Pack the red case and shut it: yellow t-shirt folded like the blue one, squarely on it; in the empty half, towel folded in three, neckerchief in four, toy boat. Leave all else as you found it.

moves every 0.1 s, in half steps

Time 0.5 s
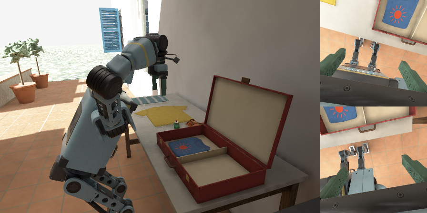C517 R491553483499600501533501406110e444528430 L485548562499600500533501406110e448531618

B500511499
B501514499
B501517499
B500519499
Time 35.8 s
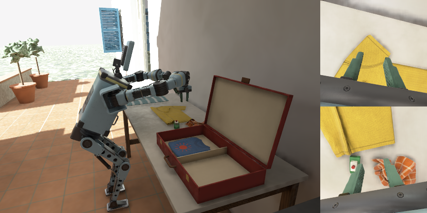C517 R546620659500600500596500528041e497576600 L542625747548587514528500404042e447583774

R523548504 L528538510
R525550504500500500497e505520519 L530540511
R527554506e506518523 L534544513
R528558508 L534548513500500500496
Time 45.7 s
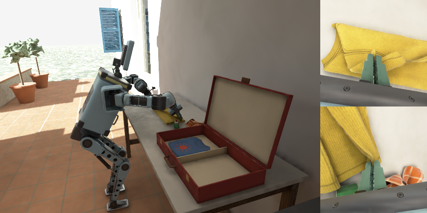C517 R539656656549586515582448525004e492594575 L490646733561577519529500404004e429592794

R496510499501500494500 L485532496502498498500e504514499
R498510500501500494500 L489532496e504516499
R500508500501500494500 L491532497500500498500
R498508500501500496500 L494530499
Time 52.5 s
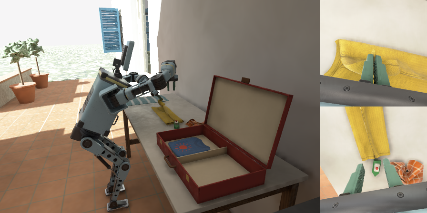C517 R519597671500600500596500529039e493564602 L501634736560578519529501404004e430586793

L528468510e503482495
L528468510499500504500e505482493
L528470510499500504500
L530468507
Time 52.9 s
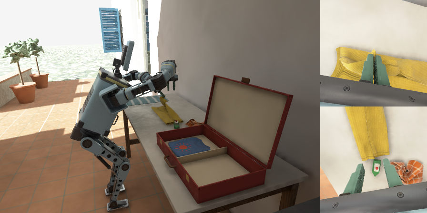C517 R518597671500600500596500529039e493564602 L507628738557580518529500404004e431582792

L528472508499500504500
L528470508499500504500
L528476510501500504500
L528482510501500504500
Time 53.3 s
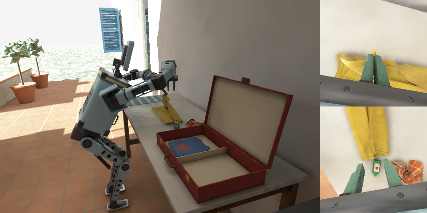C517 R518597671500600500596500529039e493564602 L513622740555582517529501404004e433579789

L528490508
L528498508
L528508510
L530512509e511502490
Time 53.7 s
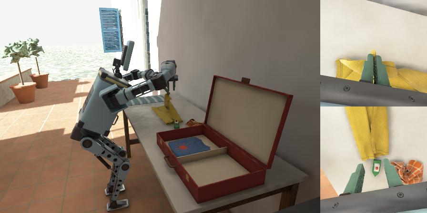C517 R519597671500600500596500529039e493564602 L519622742554582517529501404004e435580787

L530516507
L528514508
L524516508
L524512508
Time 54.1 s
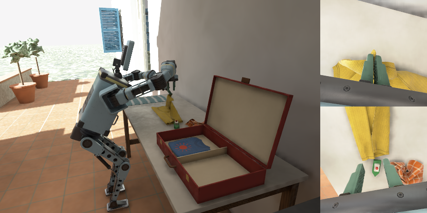C517 R519597671500600500596500529039e493564602 L524625744554582517529501404004e437581785

L521512507
L519512505
L511506504
L504502501
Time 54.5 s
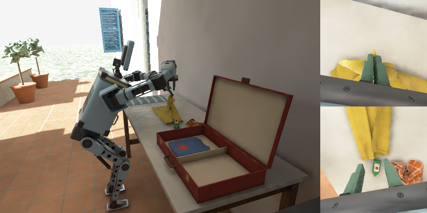C517 R519597671500600500596500529039e493564602 L528627745554582517529501404004e439583784

hold
hold
hold
L491504497
L483508495
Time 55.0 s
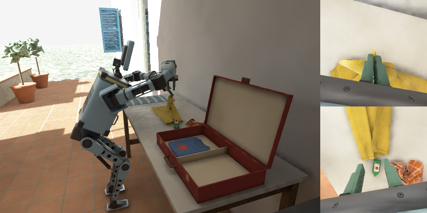C517 R519597671500600500596500529039e493564602 L527628744554582517529501404004e439583784

L479510495
L479510495498500500500
L479512493
L476514492500500498500e493500507
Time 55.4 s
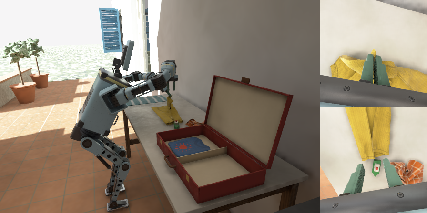C517 R519597671500600500596500529039e493564602 L522630743554582516529500404004e437584786

L476516492
L477516494500500498500
L477520494500500498500
L476524492500500498500
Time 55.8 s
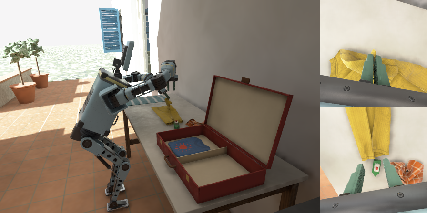C517 R518597671500600500596500529039e493564602 L517634741556581517529500404004e435585789

L476524492502500498500
L475524494501500496500
L475524494
L476526492500500498500
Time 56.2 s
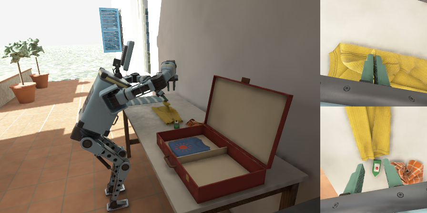C517 R518597671500600500596500529039e493564602 L512639740558580517529500404004e433588790

L476526492502500498500
L474526492501500496500e495508505
L475526494501500496500
L477524494
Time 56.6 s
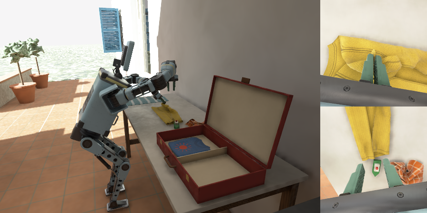C517 R519597671500600500596500529039e493564602 L506645738560578518529500404004e432590792

L476524492502500498500
L476524492
L479522493499500496500
L479522493499500496500
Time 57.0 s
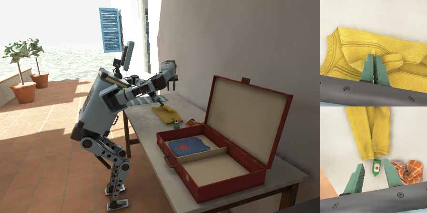C517 R519597671500600500596500529039e493564602 L502650737562576518529499404004e431594792

L479522493
L481520495502500498500
L481518495
L483516495502500498500
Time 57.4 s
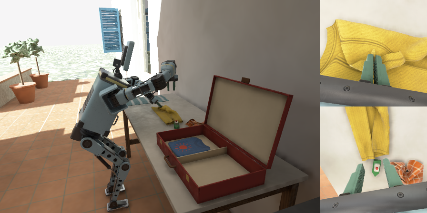C517 R519597671500600500596500529039e493564602 L497654735563575519529500404004e430597793

L485516494e500504500
L487516496500500498500
L491508497
hold
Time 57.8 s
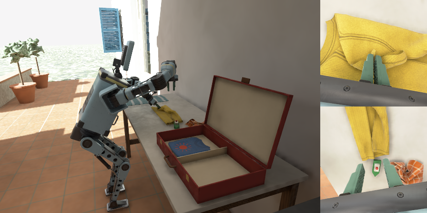C517 R519597671500600500596500529039e493564602 L495656735564575519529500404004e430598793

hold
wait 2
R505524491
R511546482
R514562473
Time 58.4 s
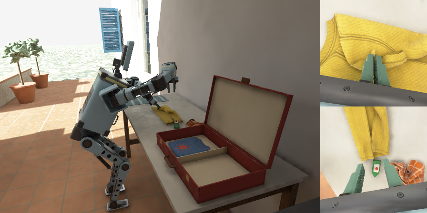C517 R520602669500600500596500529039e494567599 L495656735564575519529500404004e430598793

R514564471e505528467
R513572469e505532467
R515574469e502534465
R517578467 L500502500
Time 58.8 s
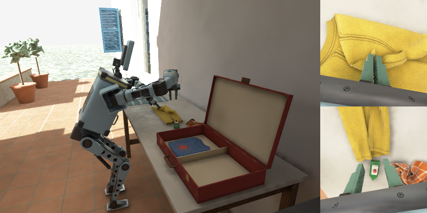C517 R523617663500600500596501529039e495574592 L495656735564575519529500404004e430598793

R517574467500500500497
R513572469
R514568471
R512562474
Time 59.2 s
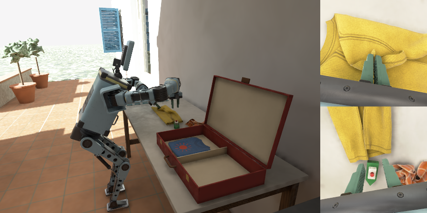C517 R526633656499600500596501529036e495582586 L495656735564575519529500404004e430598793

R510552476
R508530487
hold
R500500500
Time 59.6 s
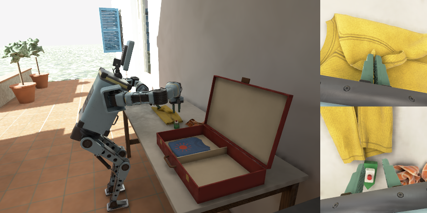C517 R528640653499600500596501529036e495586584 L495656735564575519529500404004e430598793

hold
R500502500e500494502
R501512506e501494506
R500522514e504506512
